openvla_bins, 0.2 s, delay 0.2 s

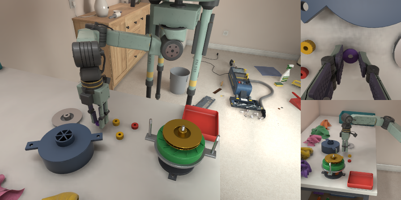R -184 71 640, -4 80 59, -93 -24 26, 27. Base. Camera 489, 4 -80 -59

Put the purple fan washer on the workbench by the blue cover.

127 131 131 128 128 128 49 128 128 128
